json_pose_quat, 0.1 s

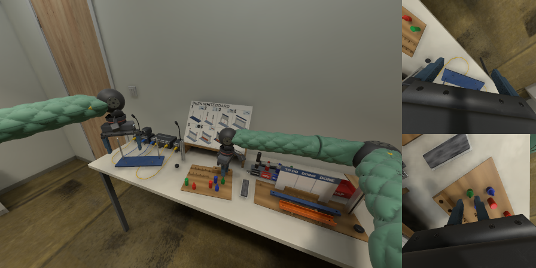R 660 -271 86, 0 0 -100, -70 72 0, 27. L 717 187 261, 0 0 -100, 0 100 0, 110. Base. Camera 153 -21 577, 88 -21 -44, -23 -97 0
{"right": {"position": [0.660, -0.271, 0.086], "rotation": [0.003, 0.377, -0.926, 0.001], "gripper": 0.027}, "left": {"position": [0.717, 0.187, 0.261], "rotation": [0.002, 0.000, -1.000, -0.001], "gripper": 0.110}, "base": [0.000, 0.000, 0.000]}

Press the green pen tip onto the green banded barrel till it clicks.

{"right": {"position": [0.661, -0.268, 0.073], "rotation": [-0.001, 0.377, -0.926, 0.000]}, "left": {"position": [0.716, 0.187, 0.262], "rotation": [0.001, 0.001, -1.000, 0.000]}, "base": [0.000, 0.000, 0.001]}
